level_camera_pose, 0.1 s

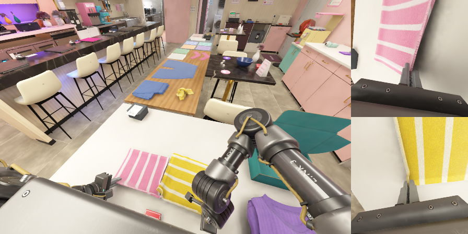R 123 649 57, -1 100 0, 28 0 96, 3. L -294 654 194, 31 78 55, -18 61 -77, 3. Base. Head 15 45. Camera 675, 0 71 71, 100 0 0
R531662264499600500528500596003 L427664298531578555482561423003 B500500500 E500500

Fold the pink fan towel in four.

R530663264500600500528500596000 L427664298529578555482561423000
